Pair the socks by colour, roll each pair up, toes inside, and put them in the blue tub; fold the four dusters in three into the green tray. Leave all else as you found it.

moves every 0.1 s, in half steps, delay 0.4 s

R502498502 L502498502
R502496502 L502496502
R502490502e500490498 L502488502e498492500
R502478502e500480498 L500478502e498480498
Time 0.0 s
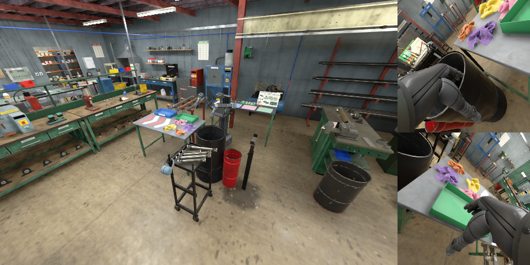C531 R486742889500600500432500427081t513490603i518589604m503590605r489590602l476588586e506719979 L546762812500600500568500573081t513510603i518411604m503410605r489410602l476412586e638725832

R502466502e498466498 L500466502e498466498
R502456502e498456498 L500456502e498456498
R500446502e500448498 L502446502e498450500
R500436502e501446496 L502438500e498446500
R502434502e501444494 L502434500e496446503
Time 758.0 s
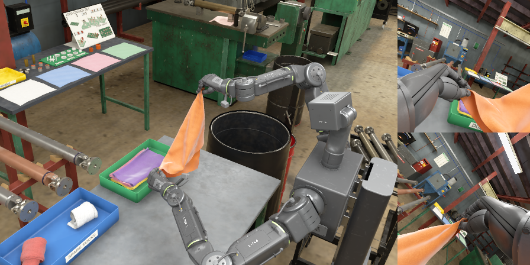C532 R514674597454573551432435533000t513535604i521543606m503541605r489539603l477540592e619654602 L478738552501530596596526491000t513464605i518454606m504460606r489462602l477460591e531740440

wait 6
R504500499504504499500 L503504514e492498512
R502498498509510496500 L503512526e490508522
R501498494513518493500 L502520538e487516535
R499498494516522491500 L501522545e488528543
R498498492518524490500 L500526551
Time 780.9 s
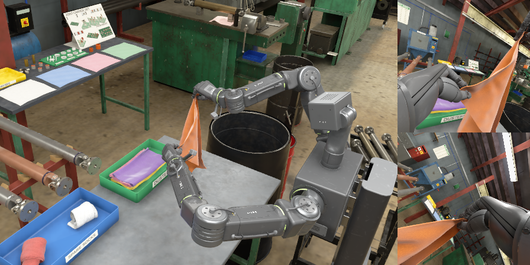C532 R510682601463567565430434528000t513536604i521543606m503540605r489539603l477540592e612654595 L495723570534541585582531452000t512469605i517457606m502459606r489462603l477460592e523705451

R498522521485476507500 L478466490481492539500
R498522521485476507500 L480464494483492538500
R498522519487476507500 L481466496483490538500
R498522519487476507500 L483466497483490538500
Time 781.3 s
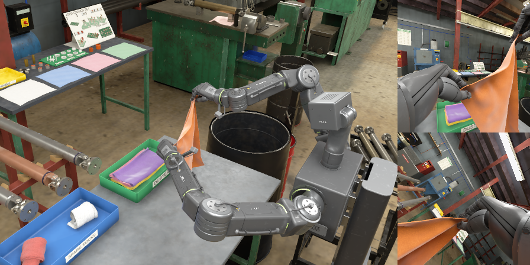C532 R509686603452570554429433523000t513536604i521543606m503540605r489539603l477540592e615659607 L489718566518555581576545453000t512469605i517457606m502459606r489462603l477460592e525698450

R498522519487478507500 L484466499485492536500t502479492
R497522517487478507500 L485464499485492536500
R497520517489478506500 L486464501486492533500
R497518515489480506500e511532533 L488466500486492533500
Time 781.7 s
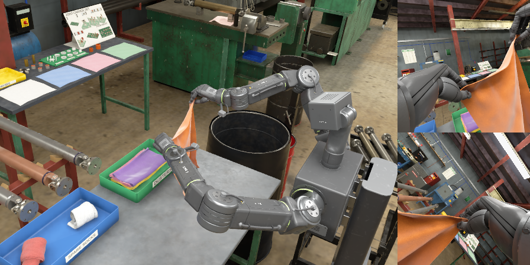C532 R507690606443571540429432518000t513536604i521543606m503540605r489539603l477540592e619664616 L484713564500566576567556451000t512469605i517457606m502459606r489462603l477460592e527690451

R497518515489480506500e508532529 L490468502488492531500
R497516515489482506500 L490468502488494529500
R498516513491482506500 L493470504487494527500
R498514513493484506500 L493472506489494525500
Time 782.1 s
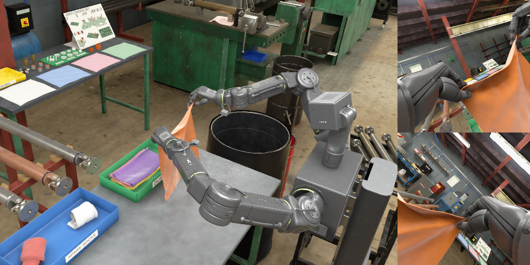C532 R506695609435572525429431513000t513536604i521543606m503540605r489539603l477540592e622672625 L480707564480571568555565448000t513469605i517457606m502459606r489462603l477460592e529684453

R500512512493486506500 L495474505490494522500
L498482502
L500490500
R502500498
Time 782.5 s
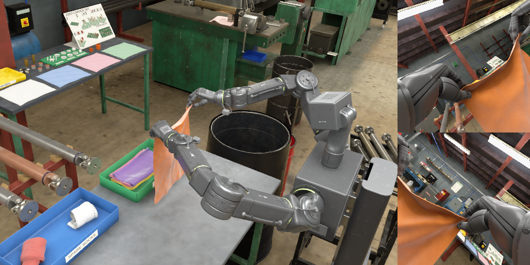C532 R505698611430571514430429510000t513536604i521543606m503540605r489539603l477540592e623677629 L477702564465571562545570445000t513469605i517457606m502459606r489462603l477460592e530681455

L502498498500500502500
L502498500
hold
hold
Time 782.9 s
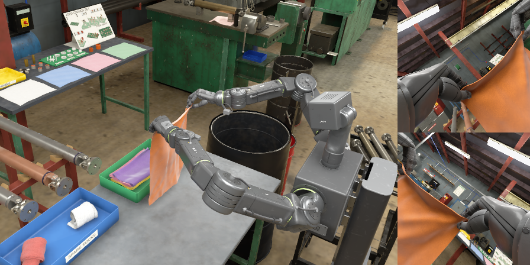C532 R505699613429570508431428508000t513536604i521543606m503540605r489539603l477540592e624680631 L476699565459570558541571443000t513469605i517457606m502459606r489462603l477460592e531679456

hold
hold
hold
hold
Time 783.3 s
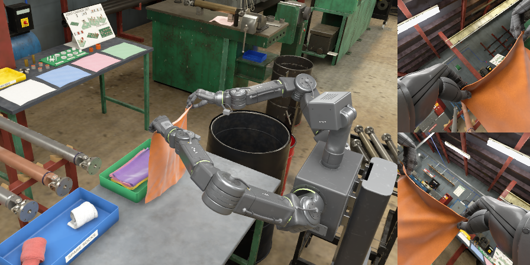C532 R504699612429570508431428508000t513536604i521543606m503540605r489539603l477540592e624680631 L476699565458570558541572444000t513469605i517457606m502459606r489462603l477460592e530680456

hold
hold
hold
hold
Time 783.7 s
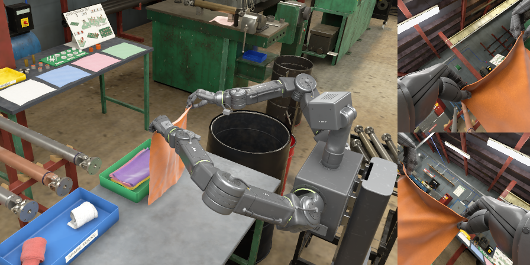C532 R504699612429570508431428508000t513536604i521543606m503540605r489539603l477540592e624680631 L476699565458570558541572444000t513469605i517457606m502459606r489462603l477460592e530680456

hold
hold
hold
hold
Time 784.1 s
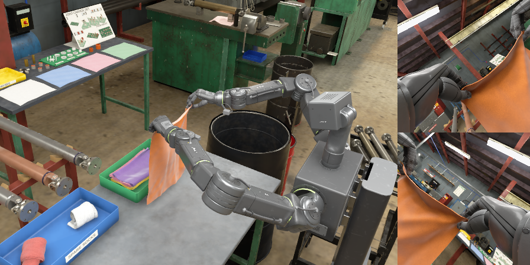C532 R504699612429570508431428508000t513536604i521543606m503540605r489539603l477540592e624680631 L476699565458570558541572444000t513469605i517457606m502459606r489462603l477460592e530680456

hold
hold
hold
hold
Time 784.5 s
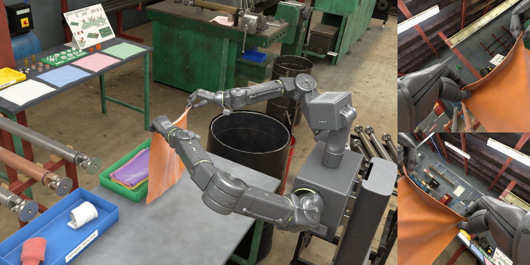C532 R504699612429570508431428508000t513536604i521543606m503540605r489539603l477540592e624680631 L476699565458570558541572444000t513469605i517457606m502459606r489462603l477460592e530680456

R499518504499500496500 L496516499498500498500
R494536509499500494500 L490536500495502497500
R497550507498500490500 L493550497493502495500
R508552498498500488500 L505552493491502494500
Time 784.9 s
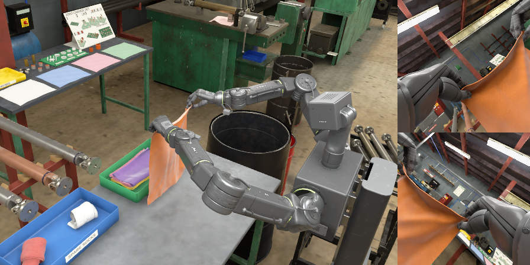C532 R504699612429570508431428508000t513536604i521543606m503540605r489539603l477540592e624680631 L476699565458570558541572444000t513469605i517457606m502459606r489462603l477460592e530680456

R531548483499500486500e511498502 L529548480488500492500
R553546471499500486500e523492503 L551546469488500492500
R566544462499500484500e529486502 L566544462486500491500e511504465
R569546459498500480500e529484500 L572546461483500489500e508510462
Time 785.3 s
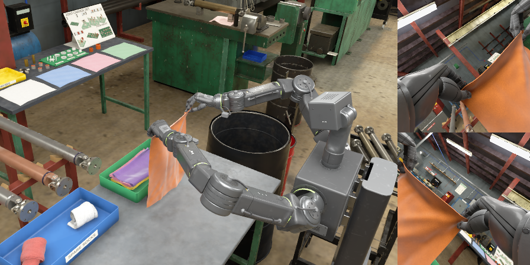C532 R504705613431572508428431509000t513536604i521543606m503540605r489539603l477540592e622682631 L475705565460572557541569441000t513469605i517457606m502459606r489462603l477460592e529681457

R569548459497498476500e526478497 L572548461481502486500e511510463
R569548459497498474500 L571548459478502484500e511510463
R573548456496498472500e524486499 L573548458476502484500e511514463
R576548454496498470500e523492501 L577546456476502482500e507520466
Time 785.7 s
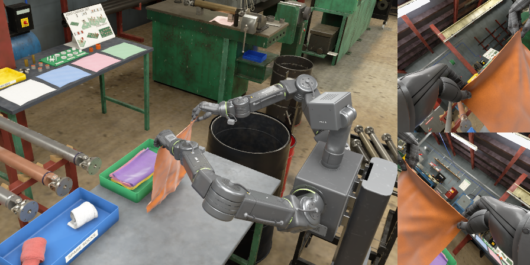C532 R512714609438578507423437509000t513536604i521543606m503541605r489539603l477540592e626681632 L483714560464578551545563437000t513469605i517457606m502459606r489462603l477460592e531682452

R576550454497498468500e518490498 L579550457474502483500e504526469
R575552456497498468500e512494500 L577554458474504481500e501530473
R571558457497498466500e504500501 L574560460471504479500e496532482
R569562457497496464500 L570564461469504480500e496526489
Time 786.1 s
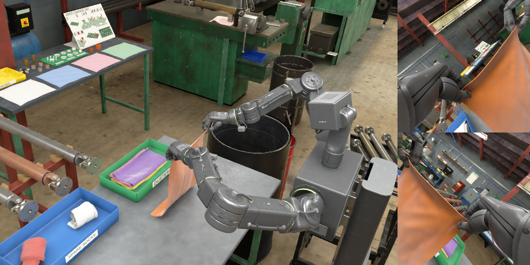C532 R524723601450586505414449510000t513536604i521543606m503541605r489539603l477540592e631678632 L495722553471586542549551429000t513469605i517457606m502459606r489462603l477460592e532685445

R565566458496496462500 L568566464467502480500
R563568460496498462500 L566568464467502480500
R561568461497498464500 L564568464469502480500
R560568463497498464500 L561568467471502479500
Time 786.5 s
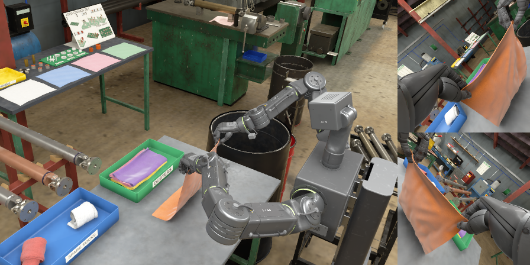C532 R537732594467594503406466509000t513536604i521543606m503541605r489539603l477540592e633678632 L508732545481594528553534422000t513469605i517457606m502459606r489462603l477460592e533690440

R556568466497498466500 L559566468471502479500e489510515
R555564468497500466500 L555564470471500479500e485510517
R551562469497500468500 L551562471472500481500
R547558470497500468500 L550558473474500483500
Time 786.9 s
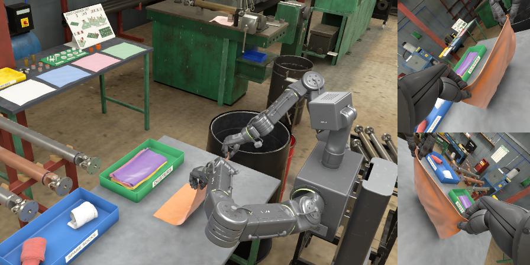C532 R548744587487599501401487508000t513536604i521543606m503541605r489539603l477540592e631677631 L520744538493599511555513417000t513469605i517457606m502459606r489462603l477460592e532692439

R545556472498500470500e462526502 L546554474474500485500
R542554475497500474500 L542552477477500486500
R538550478497500476500 L539550480479500486500
R533544481498500478500 L535544483481502488500
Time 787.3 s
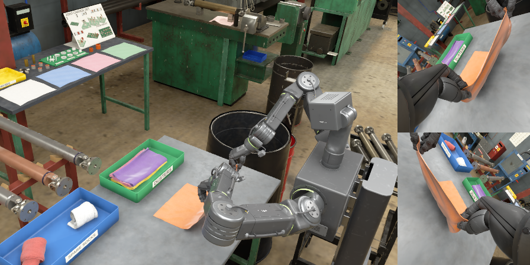C532 R558756581507600499401507508000t513536604i521544606m503541605r489539603l477540592e626677630 L529756533504600494555493417000t513469605i517457606m502459606r489462603l477460592e530694442

R524528487 L524528487e491510516
Le495508507
R505504497
hold
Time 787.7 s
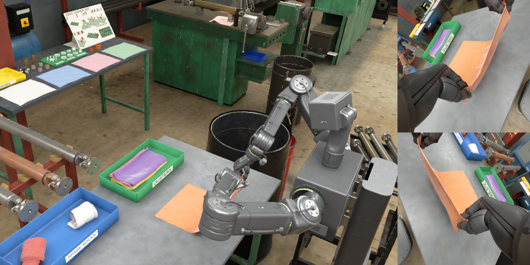C532 R565765577523597498403523508000t513536604i521544606m503541605r489539603l477540592e620681630 L536765529513597481554477419000t513469605i517457606m502459606r489462603l477460592e528694446

L502500500
hold
hold
hold
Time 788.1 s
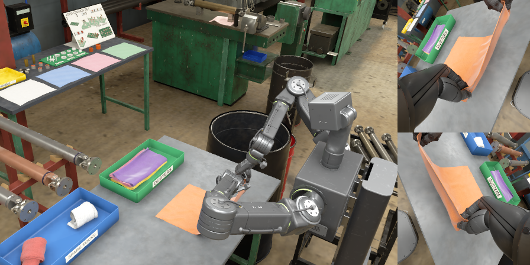C532 R567768576527596497404527508000t513536604i521544606m503541605r489539603l477540592e617683629 L539767527515596477552473419000t513469605i517456606m502459606r489462603l477460592e527695448

R500514500499500496500 L500514500496498499500
R498530498500498492500 L498530498493498495500
R492540502500498490500 L492542502491498494500
R484540503500498490500 L485542505491500494500e484524520
R472536514500500492500 L470538512491500496500e482532524
R457534521500500492500e471534500 L457532521493500495500
